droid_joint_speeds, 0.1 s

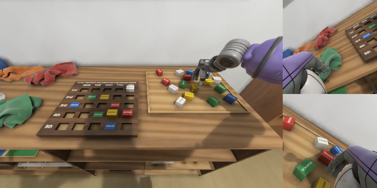R joints 137 72 -110 103 61 -59 59, 570 -383 868, 0 0 -100, 95 -31 0, 54, tips 15 12 124, 24 82 126, 6 81 125, -10 40 66. L joints 8 58 79 124 85 -108 3, 300 474 993, 0 0 -100, -100 0 0, 96, tips 15 12 123, 21 -106 124, 4 -106 125, -13 -107 122. Torso joints 319. Base. Head -10 44. Camera 196 -15 1203, 70 -13 -70, -18 -98 0

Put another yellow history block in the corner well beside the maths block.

[-0.10, -0.02, -0.03, -0.01, -0.09, 0.09, 0.08, 0.44, -0.003, 0.020, 0.001, 0.000, -0.016, 0.000, 0.000, -0.015, 0.000, 0.000, 0.000, 0.000, 0.00, 0.00, 0.00, 0.00, 0.00, 0.00, 0.00, 0.00, 0.000, 0.000, 0.000, 0.000, 0.000, 0.000, 0.000, 0.000, 0.000, 0.000, 0.000, 0.000, 0.000, 0.000, 0.000, 0.00, 0.00, 0.00]
